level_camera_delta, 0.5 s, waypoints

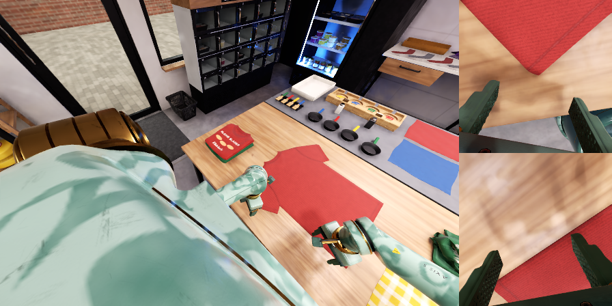R 336 639 77, -1 100 0, -27 0 96, 78. L 80 643 235, 0 100 -1, 28 -1 -96, 79. Base. Head 49 52. Camera 1484, 0 78 62, 100 0 0

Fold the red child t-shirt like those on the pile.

R516495492500539500490 L506496503500539500491 B500500500
